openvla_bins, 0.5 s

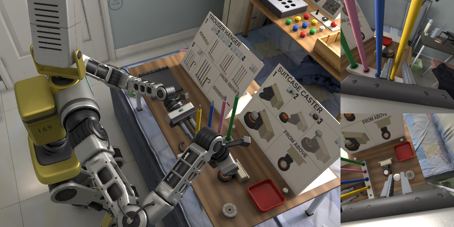R 197 168 1081, 44 45 77, 34 72 -61, 19. L 94 83 1287, 54 80 -27, -82 43 -37, 27. Base. Camera 1455, 0 -65 -76

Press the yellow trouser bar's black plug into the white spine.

131 81 136 128 110 107 1 89 69 145 128 128 128 62 128 128 128
